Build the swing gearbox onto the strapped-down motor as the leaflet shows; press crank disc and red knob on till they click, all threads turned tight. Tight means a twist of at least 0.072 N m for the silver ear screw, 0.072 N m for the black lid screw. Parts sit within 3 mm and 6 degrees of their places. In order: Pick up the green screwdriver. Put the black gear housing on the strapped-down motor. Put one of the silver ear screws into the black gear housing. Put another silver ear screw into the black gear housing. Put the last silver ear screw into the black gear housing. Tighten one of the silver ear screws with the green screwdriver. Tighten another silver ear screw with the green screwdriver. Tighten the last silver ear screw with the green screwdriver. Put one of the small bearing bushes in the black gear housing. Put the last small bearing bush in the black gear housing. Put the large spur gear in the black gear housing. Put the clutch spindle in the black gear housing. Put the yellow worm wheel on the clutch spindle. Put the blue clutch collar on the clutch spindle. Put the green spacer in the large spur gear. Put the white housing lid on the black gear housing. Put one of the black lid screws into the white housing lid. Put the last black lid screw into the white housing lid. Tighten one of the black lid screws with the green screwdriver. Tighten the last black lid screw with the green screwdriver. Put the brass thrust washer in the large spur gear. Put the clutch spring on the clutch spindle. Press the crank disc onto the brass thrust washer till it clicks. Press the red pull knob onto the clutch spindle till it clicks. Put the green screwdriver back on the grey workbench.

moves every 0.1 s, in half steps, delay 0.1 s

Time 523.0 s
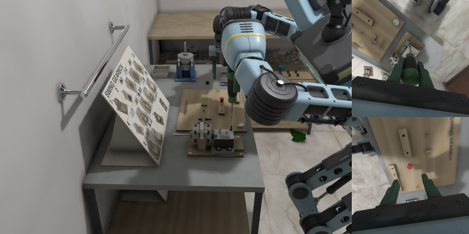C531 R545654578500600500400500509053e589610640 L544627502500600500531500405031e553598429

L500500503500384500500
L498498501500384500500
L498500501500382500500e508476494
L498498501498384501500
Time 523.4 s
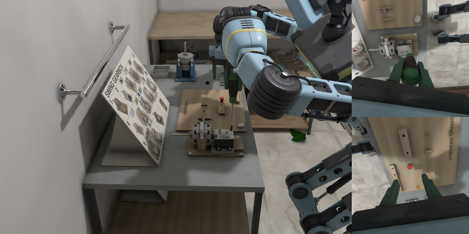C531 R545654578500600500400500509053e589610640 L544627502500600500596500471031e554594428

L500498500498384501500
L498500501501384502500e509476496
L498500501501384502500
L500500500500384500500
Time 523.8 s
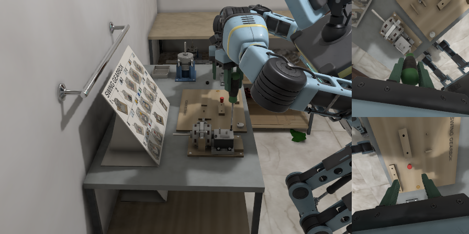C531 R545654578500600500400500509053e589610640 L543627502500600500589500545031e556589427

L499498498500384500500e512472496
L499498498500384500500
L499498498500384500500
L499500498500384500500e513472498
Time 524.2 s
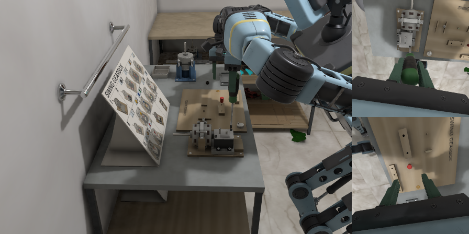C531 R545654578500600500400500509053e589610640 L543627502500600500513500599031e558583427

L499500498498382501500
L499500498498384501500
L500500497500384500500e517468500
L500498497501384502500
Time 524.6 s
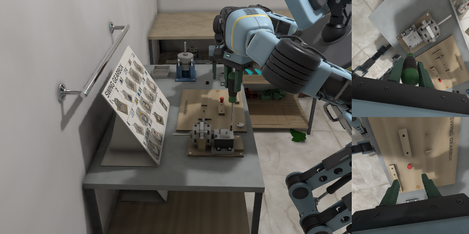C531 R545654578500600500400500509053e589610640 L543627502500600500433500574031e561578427

L502498499501414502500
L500500500500460500500
hold
hold
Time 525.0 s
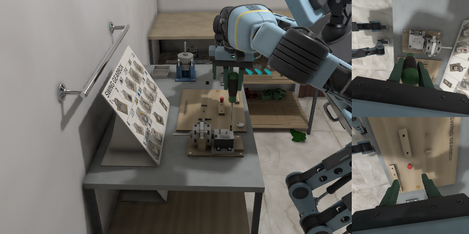C531 R545654578500600500400500509053e590610640 L543627502500600500402500522031e564573427

hold
L500506500
L503510500
L502508499499500498500
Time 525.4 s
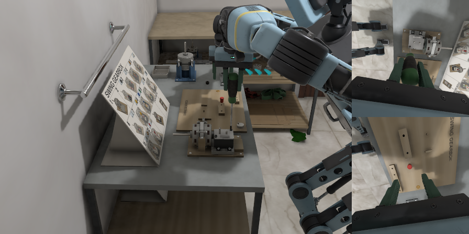C531 R545654578500600500400500509053e590610640 L543628502500600500402500522031e563573427

L500504500
hold
hold
L500504500500524500500
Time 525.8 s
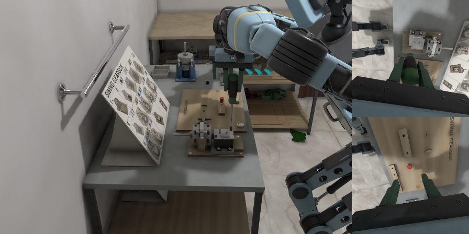C531 R545654578500600500400500509053e590610640 L543628502500600500402500522031e563573427

L500504500500550500500e494510502
L500504500499578498500
L498504501499600498500
L498504501500612497500e484530499
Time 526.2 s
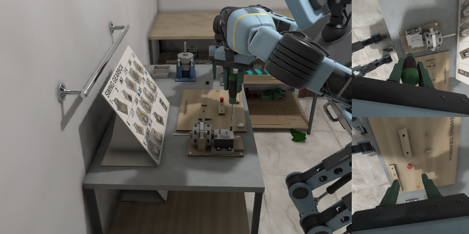C531 R545654578500600500400500509053e589610640 L543628502500600500421500561031e562575427

L500504500502614499500
L501504502502616499500
L501504502500616497500e487528502
L501504502500614497500
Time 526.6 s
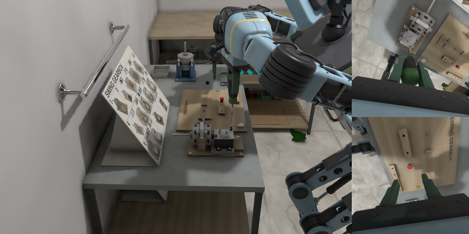C531 R545654578500600500400500509053e589610640 L543628502500600500481500598031e559582427

L501504502502612499500
L503504500502614499500e488528501
L503504500500612497500
L501504502500590497500
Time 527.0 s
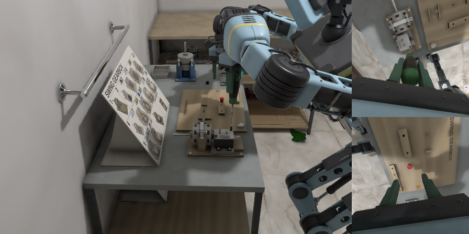C531 R545654578499600500400499509053e589610640 L543628502499600500569501572031e556587427

L500504500500568497500
L502504499500560497500e497510500
L503504500502558499500
L503504500500556497500e499504498
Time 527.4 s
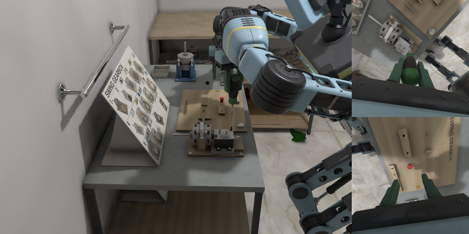C531 R545654578500600500400500509053e589610640 L543628502500600500596501529031e555591428

L502504499500556497500e503490498
L502504499500558497500
L502504499500558497500
L502504499499556498500e497510502
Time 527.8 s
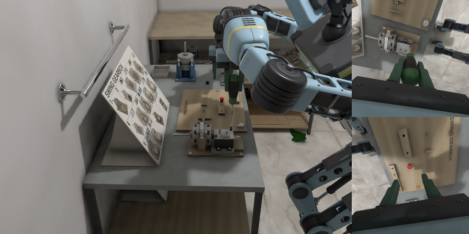C531 R545654578500600500400500509053e589610640 L544628502499600500599501488031e555590427

L502504499499558498500
L502504499499558498500e503492498
L502504499500556497500e504486499
L502504499500558497500
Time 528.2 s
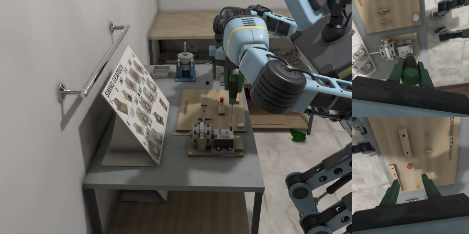C531 R545654578500600500400500509053e589610640 L544628502499600500588501453031e555591427

L502504499499556498500
L500500500500500500500
hold
hold
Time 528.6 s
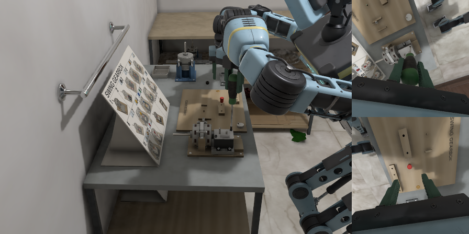C531 R545654578500600500400500509053e589610640 L544628502499600500576501436031e555591427

hold
hold
L500500500500504500500
L500502500499520498500
L500504500499534498500e498504501
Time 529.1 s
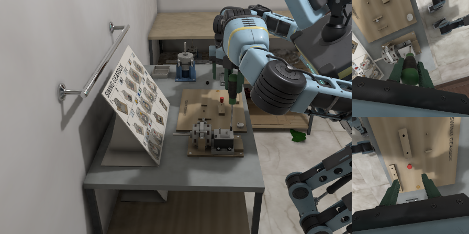C531 R545654578500600500400500509053e589610640 L544628502499600500575501434031e555591427

L500504500500526497500
hold
hold
L500496500
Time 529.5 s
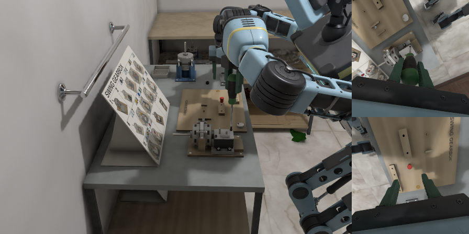C531 R545654578500600500400500509053e589610640 L544628502500600500565500424031e555591427

L500486500500494500500
L500478500500456500500
L500474500498416501500e511468502
L495482496498396501500e513466498
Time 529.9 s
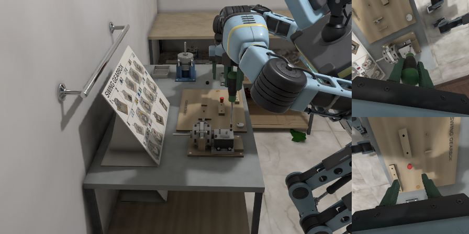C531 R545654578500600500400500509053e589610640 L543625502500600500580500440031e555590427

L488484494500394500500e514468495
L479486488500390500500e513474491
L474490484500392500500e511478492
R500500500 L473490482500392500500e512480489
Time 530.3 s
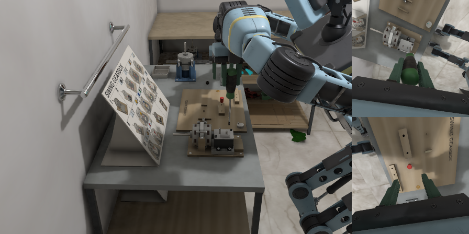C531 R545654578500600500400500509053e589610640 L540622500500600500599500517031e558583426

L473490482498394501500e514476492
L476496483498392501500e513478494
L477500484498392501500e513480494
L477502484500392500500e511482495
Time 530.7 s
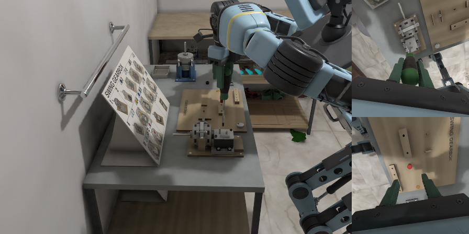C531 R545654578500600500400500509053e589610640 L535621496500600500556500583031e561578425

L477502484500392500500e513482494
L481504487498392501500
L488506489498394501500e500500497
L493508493498394501500
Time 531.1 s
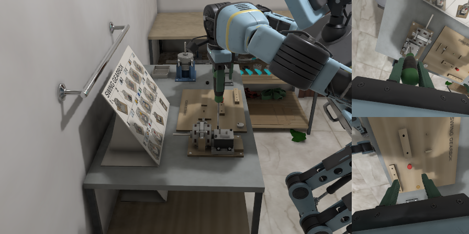C531 R545654578500600500400500509053e589610640 L530622493500600500479500598031e563575424

L495512493498392501500
L498512497498392501500
L499512498500400500500e511482502
L499508498500436500500
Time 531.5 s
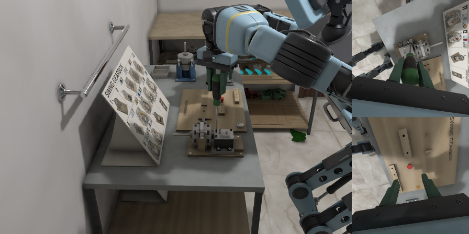C531 R545654578500600500400500509053e589610640 L529624492500600500421500561031e564574423

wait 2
L500498500500500500500
hold
L500502500
L502508499501500502500e494512492
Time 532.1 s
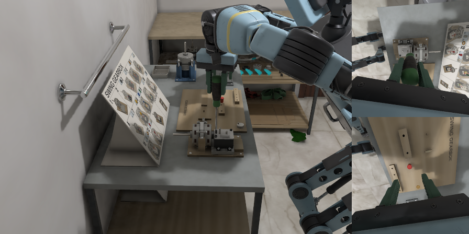C531 R545654578500600500400500509053e589610640 L529625492500600500407500536031e565572424

L502514499e490520490
L499514498e489520495
L500508500e494510499
L500504500e497504500
